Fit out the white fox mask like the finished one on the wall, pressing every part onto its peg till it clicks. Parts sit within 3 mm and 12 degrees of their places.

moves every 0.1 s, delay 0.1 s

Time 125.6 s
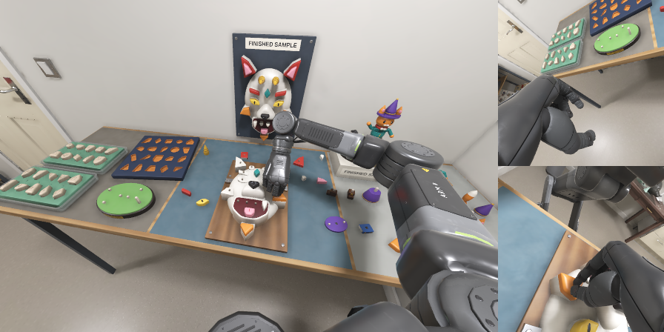C542 R524615345500600501476501403000t515537625i517551625m506544574r490540566l479539560e586566324 L377580254500600500535500406024t515480624i515426625m506456574r490460566l479461559e387548155

Rt501513496i502489496r500500497l501500497
Rm500500497l501500497
Rm500500497r500500497l501500497
R505509500t500510496i501492497l500501499
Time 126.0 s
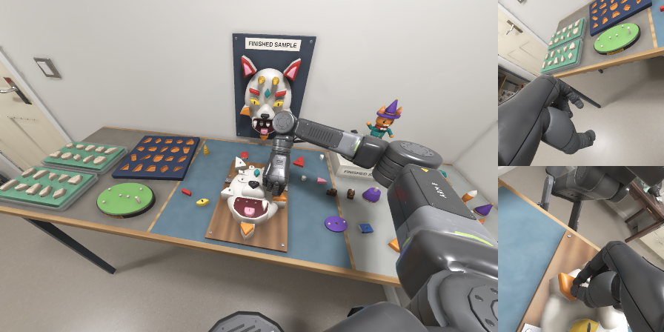C542 R524615345500600501476500403000t516538625i517550625m506544571r490540563l479539557e586566325 L377580254500600500535500406024t515480624i515426625m506456574r490460566l479461559e387548156

R512497497499501500500t500498499i499505500m500500501r500500501l500500501
R524492492499504500500t500486499i498521501m500500504
R537492487500508500500t500480500i498524500m500500505r500499503
R547497481500513500500m500500502r500500502l500500502
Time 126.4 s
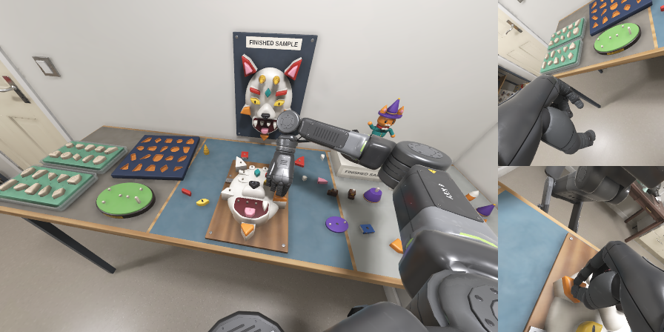C543 R529614343500600500474500403000t515536624i516556626m506544571r491540563l479539557e591565321 L377580254500600500535500406024t515480624i515426625m506456574r490460566l479461559e387548154

R555501478500517500500m500500501r500500502
R560503476499520500500
R562503476499521500500l500500501
R563503476499522500500
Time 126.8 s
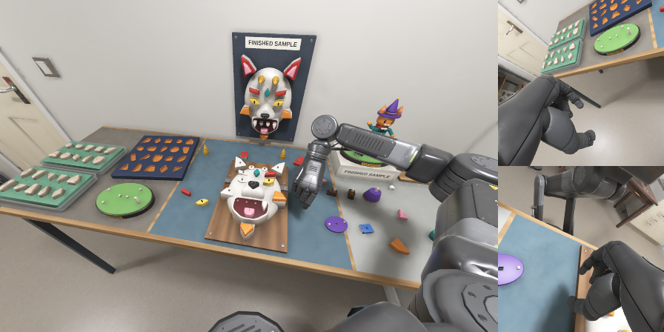C542 R548614335500600500454500411025t515519624i515574625m506544574r491540565l479539559e610562306 L377580254500600500535500406024t515480624i515426625m506456574r490460566l479461559e387548154

R562503476500522500500
R563503475500522500500
R562503476500522500500e522477440
R561503476499521500500e515478443
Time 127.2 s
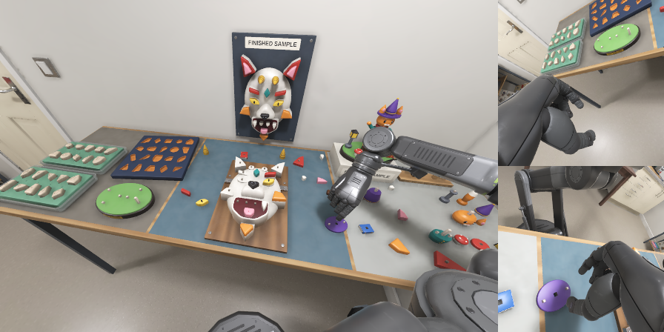C542 R574615325500600500429500429025t515519624i515574625m506544574r491540566l479539559e626552281 L377580254500600500535500406024t515480624i515426625m506456574r490460566l479461559e387548154

R561503477499521500500e510481447
R559503478499520499500
R553504480500517499500
R544508483500512499500
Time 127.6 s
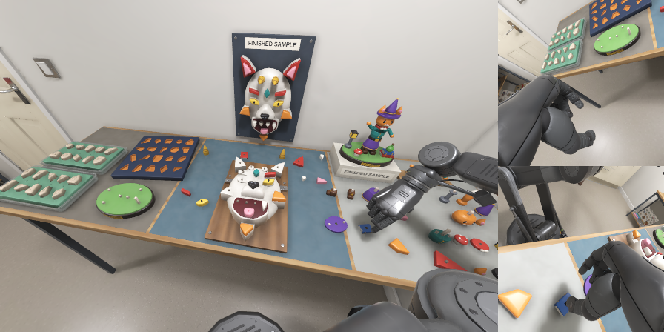C542 R598617315499600500412499453025t515519624i515574625m506544574r491540566l479539559e630545260 L377580254500600500535500406024t515480624i515426625m506456574r490460566l479461559e386548155

R534512487500507500500
R522511492500503500500
R510507497
hold
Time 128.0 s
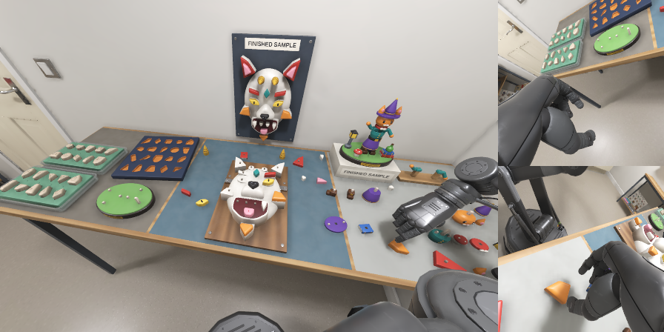C542 R613621310499600500407499464025t515519624i515574625m506544574r491540566l479539559e630542254 L377580254500600500535500406024t515480624i515426625m506456574r490460566l479461559e386548155

R499499501
hold
hold
hold
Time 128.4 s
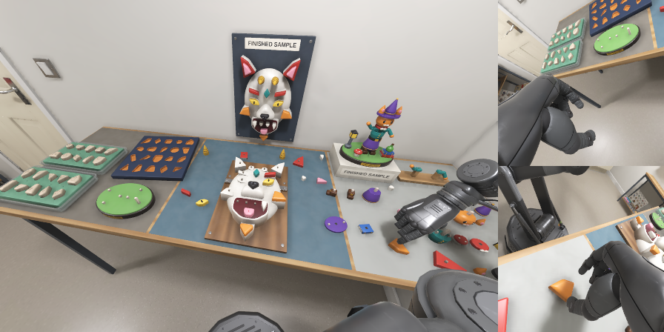C542 R613621309500600500407500464025t515519624i515574625m506544574r491540566l479539559e630542253 L377580254500600500535500406024t515480624i515426625m506456574r490460566l479461559e386548155

R498500501
hold
R498499501
hold
R499499501
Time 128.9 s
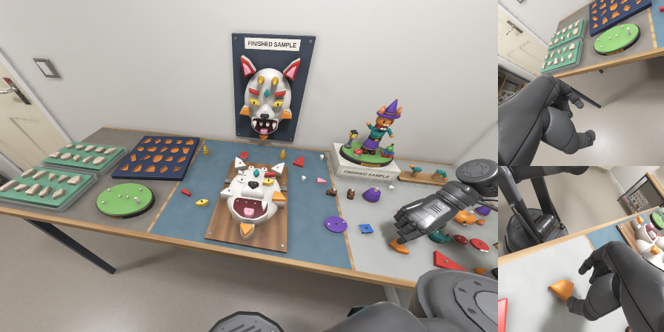C542 R613621309500600500407500464025t515519624i515574625m506544574r491540566l479539559e630542253 L377580254500600500535500406024t515480624i515426625m506456574r490460566l479461559e386548155

hold
R499501501
R499510500
R499519500
R499523500
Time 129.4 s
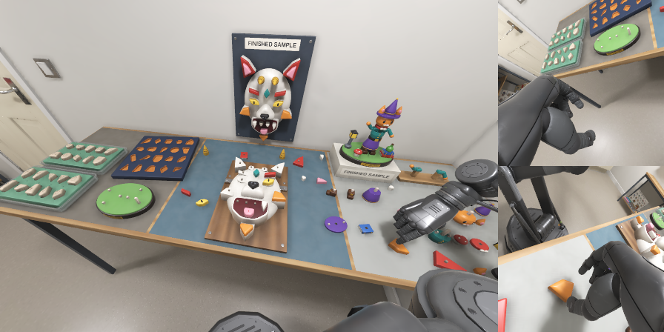C542 R613622309500600500407500464025t515519624i515574625m506544574r491540566l479539559e630543254 L377580254500600500535500406024t515480624i515426625m506456574r490460566l479461559e386548155

R499520501
R499515501
R499511500
R499506501
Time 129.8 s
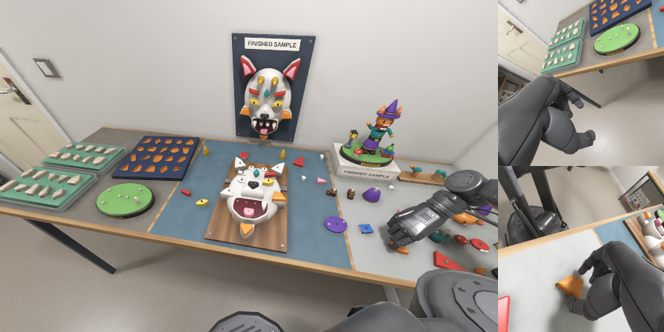C542 R613631309500600500407500464025t515519624i515574625m506544574r491540566l479539559e630544257 L377580254500600500535500406024t515480624i515426625m506456574r490460566l479461559e386548155

hold
hold
Rt500503500i500498500
Rt500508500i500492500
Rt500502500i500498500
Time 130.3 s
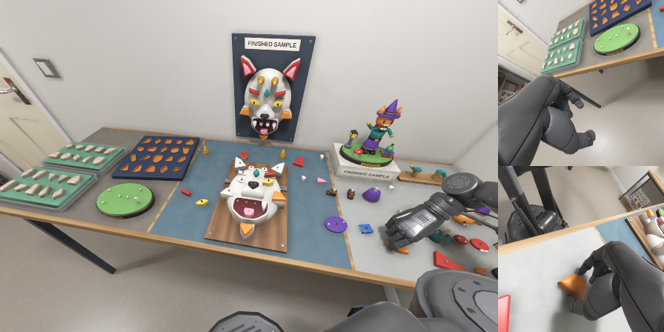C542 R613633309500600500407500464025t515519624i515574625m506544574r491540566l479539559e630545258 L377580254500600500535500406024t515480624i515426625m506456574r490460566l479461559e386548155

R499499500t501506499i501493499m500500498r499500499l500500499
Rt500499500i500498500m500500501r499500500l500500501
Rt501504499i501494499m500500499r500500499l500500499
Rt501507499i501492499m500500497r500500497l500500497
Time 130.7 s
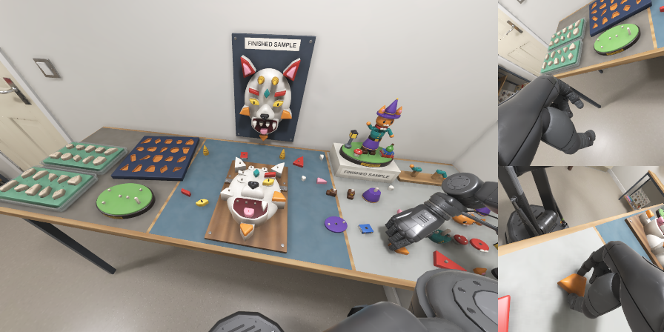C542 R613632309500600500407500464018t515524624i515569625m506544573r490540565l479539559e630545258 L377580254500600500535500406024t515480624i515426625m506456574r490460566l479461559e386548155

Rt501508498i501492498l501500497
Rt500508499m500500497r500500497l501501497
Rt500509498i500492498m500500497r500500497l501501498
Rm500500497l501501498
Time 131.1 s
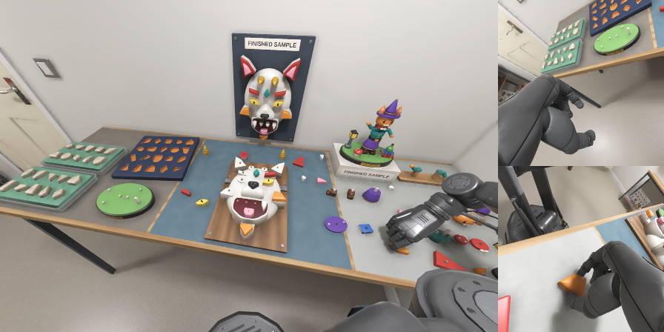C542 R613632309500600500407500464016t515524624i516568625m506544570r490540562l479539556e630545258 L377580254500600500535500406024t515480624i515426625m506456574r490460566l479461559e386548155

Rm500500497r500500497l500500498
R499492501m500500497l500500498
R499480501i502491498m500500497r500501497l500500498
R500467501500502500500m500500497l500501498
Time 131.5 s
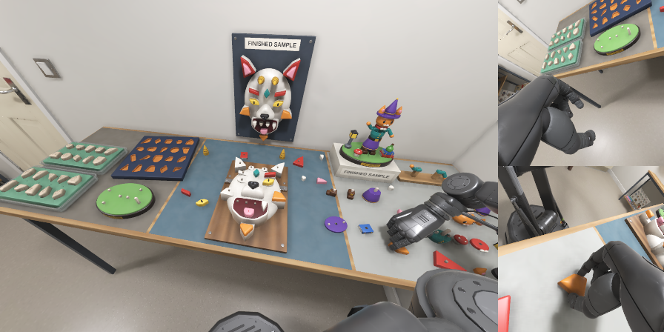C542 R613632309500600500407500464016t515525624i515568625m506544566r490540559l479540553e630544257 L377580254500600500535500406024t515480624i515426625m506456574r490460566l479461559e386548155

R499458501500506500500
R495450502500512500500
R488445505499518500500m500501499r500501499l500501499
R474451512499523500500
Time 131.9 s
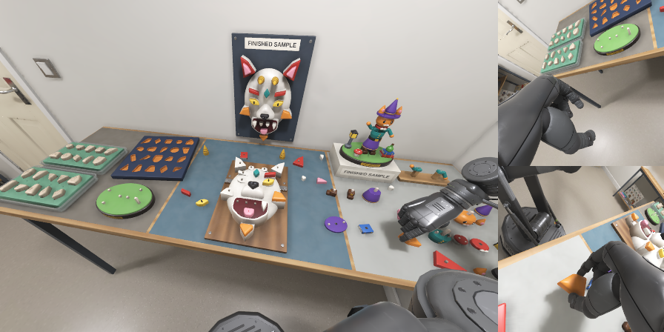C542 R612616309500600501404500471016t515525624i516568625m506544564r490541557l478541552e630541250 L377580254500600500535500406024t515480624i515426625m506456574r490460566l479461559e386548155

R458465521500526500500
R445481527500527500500i500491498r499502499
R439493529500528500500
R437499529500528500500
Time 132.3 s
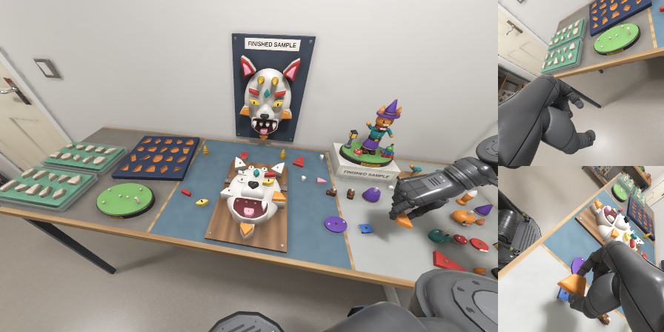C542 R598601316501600500400501505017t515525624i516568625m506545563r490542556l478542551e629537246 L377580254500600500535500406024t515480624i515426625m506456574r490460566l479461559e386548155

R437500529500528501500
R438500527501527501500
R443500524501525500500
R445500522501524500500
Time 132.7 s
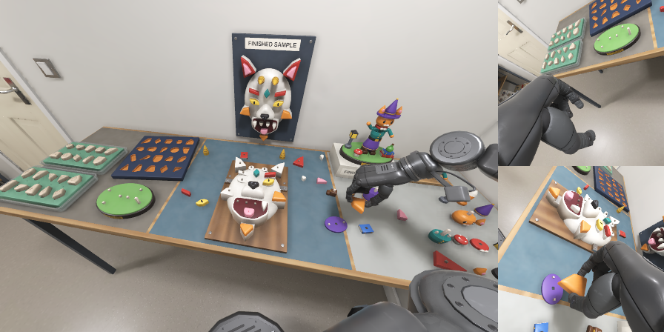C542 R574601327501600499409501541017t515525624i515568625m506545563r490543556l478542551e629535253 L377580254500600500535500406024t515480624i515426625m506456574r490460566l479461559e386548155

R447500520500523501500
R448501518500521501500
R449501517501521500500
R448501517501522500500
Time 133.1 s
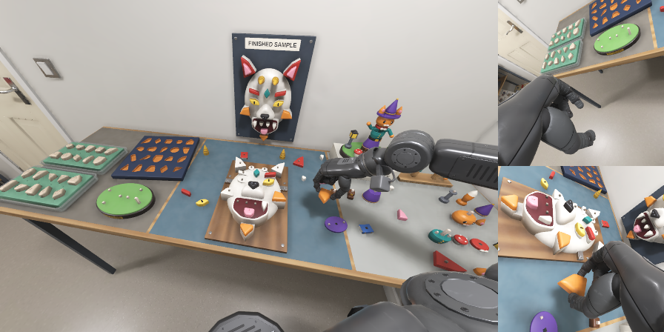C542 R553601334501600499426501567017t515525624i515568625m506545563r490543556l478542551e628537269 L377580254500600500535500406024t515480624i515426625m506456574r490460566l479461559e387548155

R446500518501524501500
R442500519500526501500e459576575
R439499518500527500500e439560579
R435498518501527499500e422544577
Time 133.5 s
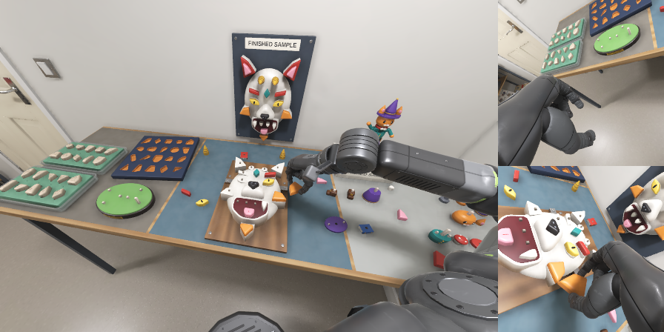C542 R532601340499600499450501587017t515525624i515568625m506545563r490543556l478542551e618563294 L377580254500600500535500406024t515480624i515426625m506456574r490460566l479461559e386548155

R433499516501527499500e411535567
R434500514500527499500e407521555
R434501514500527499500e411500545
R440503513500523499500e425481534
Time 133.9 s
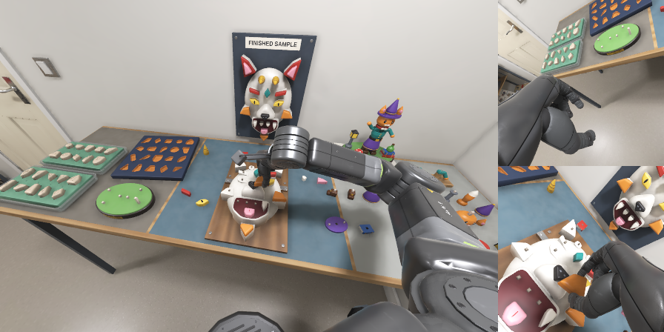C542 R507601346499600499485500599017t515525624i515568625m506545563r490543556l478542551e586577320 L377580254500600500535500406024t515480624i515426625m506456574r490460566l479461559e387548154

R449506512501516500500e442472523
R463514509500510500500e460479513
R474519507500506500500e472493506
R487515504
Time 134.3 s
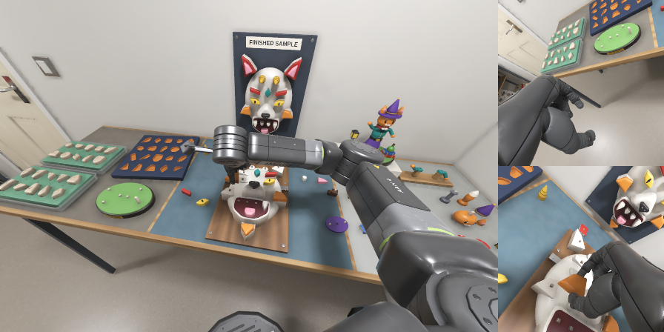C542 R486603351500600500509500600017t515525624i515568625m506545563r490543556l478542551e561569331 L377580254500600500535500406024t515480624i515426625m506456574r490460566l479461559e388548154

R496507502500501501500
hold
hold
hold
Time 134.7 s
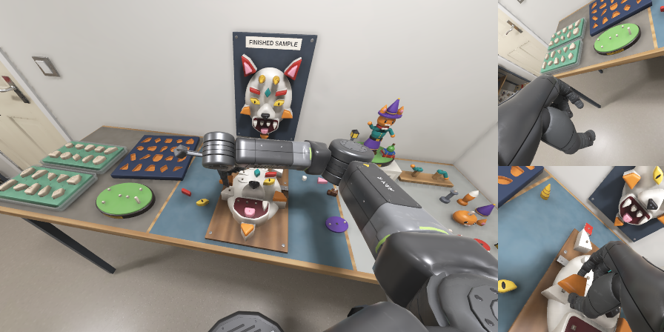C542 R482607352500600500512500599017t515525624i515568625m506545563r490543556l478542551e558570331 L377580254500600500535500406024t515480624i515426625m506456574r490460566l479461559e387548154

hold
hold
R502500500
hold
hold
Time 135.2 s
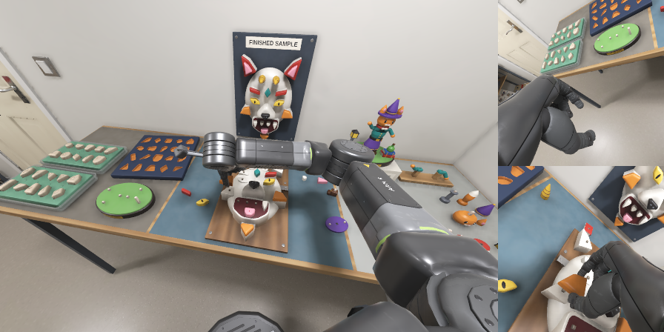C542 R482607352500600500512500599017t515525624i515568625m506545563r490543556l478542551e558570331 L377580254500600500535500406024t515480624i515426625m506456574r490460566l479461559e387548154

hold
R501509500500499500500
R501519500499498501500
R501523500499498501500
R501517501
